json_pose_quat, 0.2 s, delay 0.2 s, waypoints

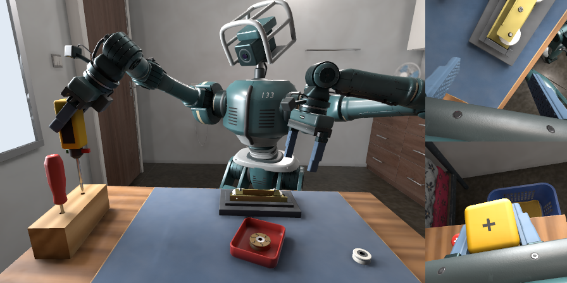R 650 -252 1045, 34 -61 -71, -87 -49 0, 42. L 348 213 937, 12 -13 -98, -75 -66 0, 96. Base. Camera 966 289 1147, -85 -45 -27, -46 89 -1
{"right": {"position": [0.650, -0.252, 1.045], "rotation": [0.193, 0.798, -0.469, 0.326], "gripper": 0.042}, "left": {"position": [0.348, 0.213, 0.937], "rotation": [0.037, 0.909, -0.408, 0.082], "gripper": 0.096}, "base": [0.000, 0.000, 0.000]}

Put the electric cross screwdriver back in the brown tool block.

{"right": {"position": [0.647, -0.255, 1.030], "rotation": [0.192, 0.798, -0.468, 0.327], "gripper": 0.029}, "left": {"position": [0.348, 0.214, 0.938], "rotation": [0.036, 0.908, -0.407, 0.089]}}
